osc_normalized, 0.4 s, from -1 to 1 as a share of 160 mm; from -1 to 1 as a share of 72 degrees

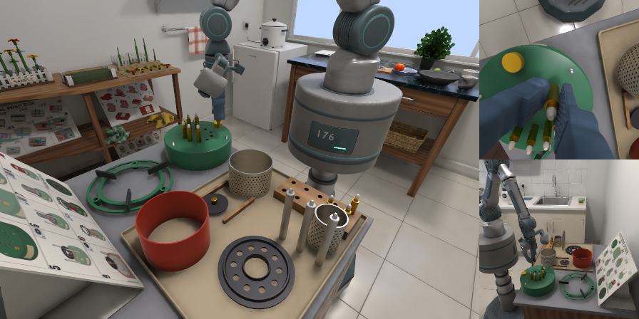R 315 -332 146, 0 1 -100, 78 63 1, 13. Base. Camera 917 19 454, -75 -35 -56, -43 90 2

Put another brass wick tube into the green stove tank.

[-0.094, -0.339, -0.089, -0.001, 0.002, -0.049, 0.83, 0.000, 0.000, 0.000]
